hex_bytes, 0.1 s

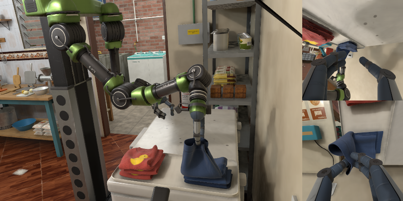R 137 416 778, -3 100 -9, 27 9 96, 0, tips 0 -10 145, 12 4 147, -12 4 147. L 47 446 1139, 36 53 -77, 89 4 45, 31, tips 0 25 146, 12 -24 147, -12 -24 146. Base. Camera 598, -3 30 95, 100 9 0

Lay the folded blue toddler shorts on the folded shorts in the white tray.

7FD84D8148417FE802FFF8008008008008008008008008008018027FD800800800C08800800800800800800800800800800800800
